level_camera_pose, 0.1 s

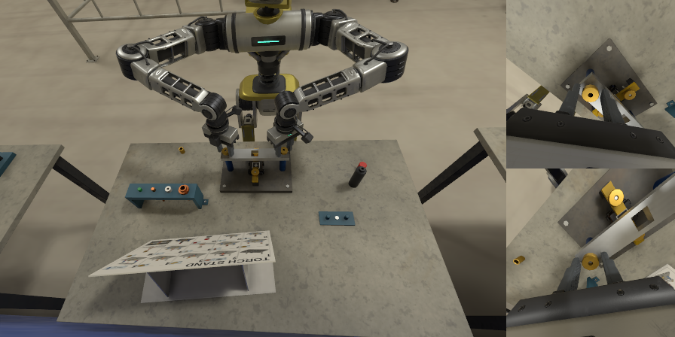R -145 656 505, 0 100 0, 88 0 -48, 38. L 65 657 497, 0 100 0, -85 0 -53, 38. Base. Camera 800, -6 84 54, 100 7 0
R464664376500600500588500452038 L516664374500600500415500447038 B500500500

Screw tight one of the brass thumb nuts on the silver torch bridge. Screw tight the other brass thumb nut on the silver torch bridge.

R464664376500600500600500498038 L516664374500600500448500415000
